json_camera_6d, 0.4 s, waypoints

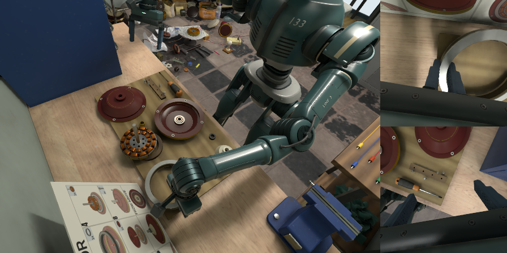R -181 -341 800, -19 80 58, -93 -33 14, 110. L -29 233 602, -11 60 79, -49 -73 48, 15. Base. Camera 667, 8 -57 -82
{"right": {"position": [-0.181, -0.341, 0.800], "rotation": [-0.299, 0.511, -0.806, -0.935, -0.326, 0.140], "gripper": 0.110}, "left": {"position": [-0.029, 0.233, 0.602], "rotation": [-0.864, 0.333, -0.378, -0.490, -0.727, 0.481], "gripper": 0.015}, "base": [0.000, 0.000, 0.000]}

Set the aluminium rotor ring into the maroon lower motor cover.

{"right": {"position": [-0.180, -0.342, 0.801], "rotation": [-0.299, 0.510, -0.806, -0.935, -0.326, 0.140], "gripper": 0.110}, "left": {"position": [-0.028, 0.222, 0.588], "rotation": [-0.862, 0.332, -0.382, -0.490, -0.738, 0.464], "gripper": 0.006}, "base": [0.000, 0.000, 0.000]}
